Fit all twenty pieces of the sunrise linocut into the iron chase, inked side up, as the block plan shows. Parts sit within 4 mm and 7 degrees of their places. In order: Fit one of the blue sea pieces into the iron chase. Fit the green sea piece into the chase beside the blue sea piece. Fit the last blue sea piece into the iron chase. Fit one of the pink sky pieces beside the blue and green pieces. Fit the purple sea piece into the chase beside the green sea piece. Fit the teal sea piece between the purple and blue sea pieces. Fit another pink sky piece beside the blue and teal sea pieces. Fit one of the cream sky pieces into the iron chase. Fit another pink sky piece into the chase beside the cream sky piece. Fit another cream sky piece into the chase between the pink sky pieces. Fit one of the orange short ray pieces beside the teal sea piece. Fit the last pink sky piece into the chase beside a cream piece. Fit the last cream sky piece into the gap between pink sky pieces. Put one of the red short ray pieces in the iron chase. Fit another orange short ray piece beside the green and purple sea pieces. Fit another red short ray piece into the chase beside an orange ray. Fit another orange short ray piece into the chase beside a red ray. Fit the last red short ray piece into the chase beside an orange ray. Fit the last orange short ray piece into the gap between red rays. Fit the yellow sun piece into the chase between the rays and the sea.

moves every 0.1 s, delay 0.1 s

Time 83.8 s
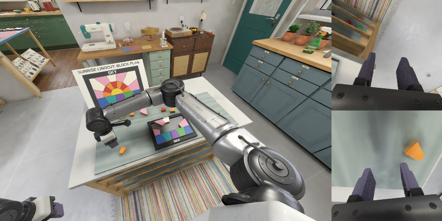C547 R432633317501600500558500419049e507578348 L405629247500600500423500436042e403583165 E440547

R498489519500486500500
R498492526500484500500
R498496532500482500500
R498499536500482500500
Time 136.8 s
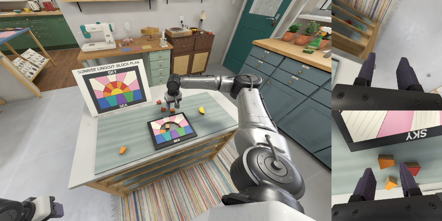C547 R510631378500600500405500467046e588575354 L405629247500600500423500436042e403583165 E440547

hold
hold
R500504500
R500508500
R500512500
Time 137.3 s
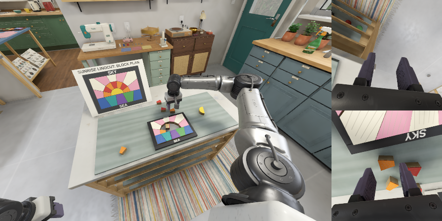C547 R510631377500600500405500469046e588575354 L405629247500600500423500436042e403583165 E440547

R500513500
R500512500
R500509500
R500506500
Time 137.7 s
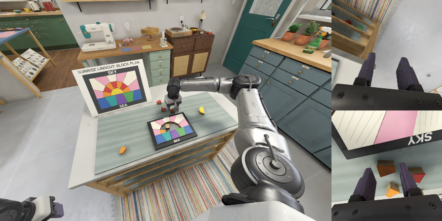C547 R510636377500600500405500469046e588576355 L405629247500600500423500436042e403583165 E440547

R499504500
hold
hold
R501500500500499500481
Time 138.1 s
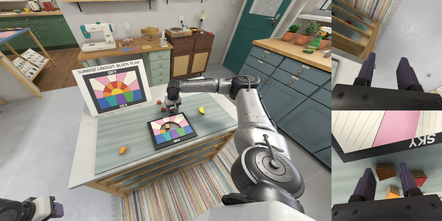C547 R510638377500600500405500469046e587576355 L405629247500600500423500436042e403583165 E440547

hold
hold
hold
hold
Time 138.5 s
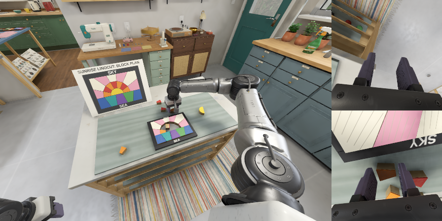C547 R510638377500600500405500468038e587576355 L405629247500600500423500436042e403583165 E440547

hold
R500499500
R500496500500501500493
R500492500500501500504
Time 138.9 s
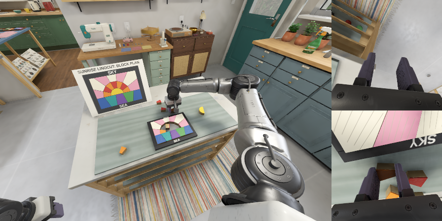C547 R510638377500600500405500469032e587576355 L405629247500600500423500436042e403583165 E440547

R500488500
R499486500
R500488500
R500492500
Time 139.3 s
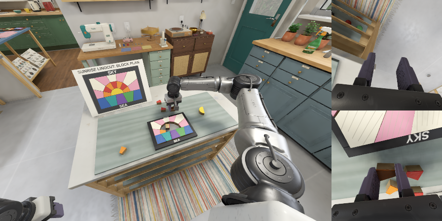C547 R510633377500600500405500469032e588575354 L405629247500600500423500436042e403583165 E440547

hold
hold
hold
R501493494500498500500
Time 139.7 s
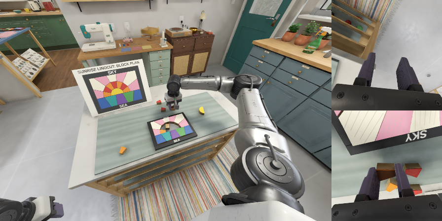C547 R510632377500600500405500469032e588575354 L405629247500600500423500436042e403583165 E440547

R502487486500496500500
R504487477500495500500
R506491469499494500500
R507496460499493500500
